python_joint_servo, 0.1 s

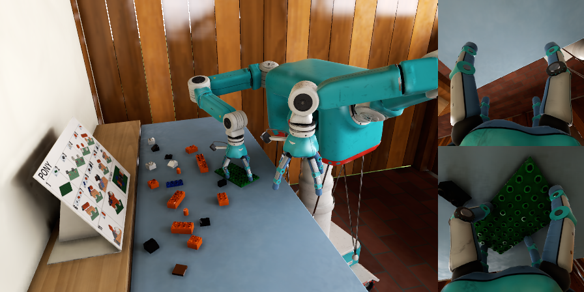R joints 86 35 -84 115 80 -80 -94, 357 -65 16, 0 0 -100, -98 -20 0, 78, tips 0 -46 123, 78 0 120, 0 45 123, -78 0 120. L joints 134 87 -122 118 -65 76 -46, 399 341 211, 0 0 -100, 0 -100 0, 126, tips 0 73 123, 73 0 123, 0 -73 123, -73 0 123. Torso joints 304. Base. Camera 886 891 651, -39 -81 -43, -89 45 -5
right.servo_j([1.496, 0.612, -1.467, 2.005, 1.404, -1.393, -1.638])
right.gripper.move(0.078)
right.move_thumb(0.000, -0.046, 0.123)
right.move_index(0.078, 0.000, 0.120)
right.move_middle(0.000, 0.045, 0.123)
right.move_ring(-0.078, 0.000, 0.120)
left.servo_j([2.346, 1.518, -2.135, 2.063, -1.128, 1.326, -0.795])
left.gripper.move(0.126)
left.move_thumb(0.000, 0.073, 0.123)
left.move_index(0.073, 0.000, 0.123)
left.move_middle(0.000, -0.073, 0.123)
left.move_ring(-0.073, 0.000, 0.123)
torso.move(0.304)
base.move(0.000, 0.000, 0.000)

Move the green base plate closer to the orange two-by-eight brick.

right.servo_j([1.495, 0.610, -1.468, 2.004, 1.401, -1.392, -1.634])
right.gripper.move(0.063)
right.move_thumb(0.000, -0.033, 0.122)
right.move_index(0.076, 0.000, 0.121)
right.move_middle(0.000, 0.025, 0.120)
right.move_ring(-0.077, 0.000, 0.121)
base.move(0.000, 0.000, 0.001)
